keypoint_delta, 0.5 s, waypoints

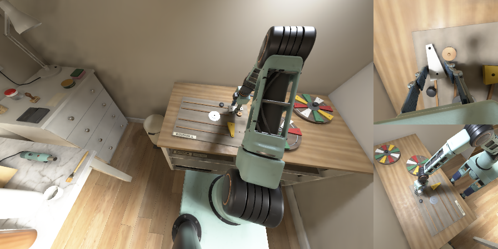R 342 690 586, 3 98 20, 0 20 -98, 56. Base. Camera 1507, 0 84 54, 100 0 0

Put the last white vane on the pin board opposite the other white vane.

R500500500500504481500496518 B500500500
